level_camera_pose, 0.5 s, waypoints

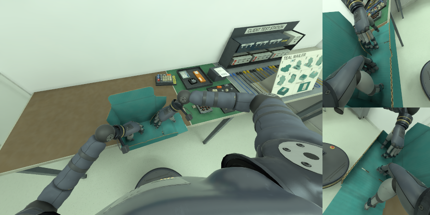R 27 601 313, 4 100 1, -95 4 -31, 96, tips 15 -12 123, 21 106 124, 4 106 125, -13 107 122, -27 103 103. L -143 608 239, 0 100 1, -70 0 -72, 43, tips 15 -17 124, 21 -76 125, 4 -75 125, -13 -75 121, -27 -78 109. Base. Head -15 54. Camera 1427, 0 81 59, 100 0 0
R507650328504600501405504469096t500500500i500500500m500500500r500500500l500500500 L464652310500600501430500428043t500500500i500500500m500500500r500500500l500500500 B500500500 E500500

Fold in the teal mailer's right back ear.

R514650329504600501405504469096i500500501m499501500l500501499 L464655309500600500430500428026t500489498i500506499m500502500r500499500l499500500
